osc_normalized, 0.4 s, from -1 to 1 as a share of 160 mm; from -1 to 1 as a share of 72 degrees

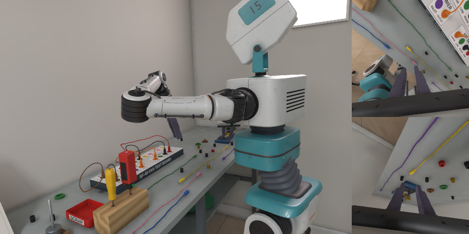R 443 -296 949, 45 -53 -72, 75 66 -1, 33. L 347 214 1069, -11 -27 -96, 93 -37 0, 24. Base. Camera -402 911 1324, 72 -67 -17, -69 -73 -6

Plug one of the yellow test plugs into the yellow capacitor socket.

[0.057, -0.054, -0.198, -0.007, -0.015, 0.026, 0.49, 0.000, 0.000, 0.000, 0.000, 0.000, 0.000, 0.63, 0.000, 0.000, 0.000]
